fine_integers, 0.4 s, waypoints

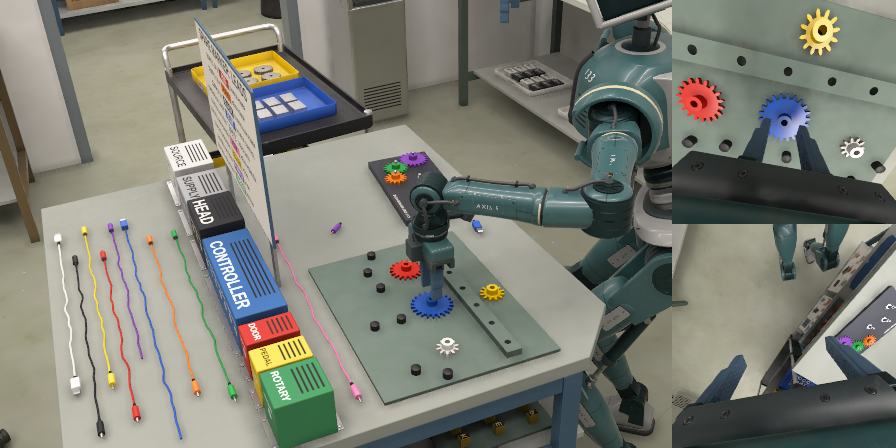R 355 -218 351, 0 0 -100, 0 100 0, 110. L 327 560 55, 1 0 -100, -65 76 -1, 36. Base. Camera -63 1774 986, 37 -77 -52, -92 -38 -8
35496,-21819,35136,3,31415,9,11000,32733,55995,5467,-10871,29411,-106,3629,0,0,0

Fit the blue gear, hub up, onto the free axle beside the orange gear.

35493,-21817,35137,2,31415,5,11000,32728,56044,2580,-10872,29402,-83,3629,2,0,0
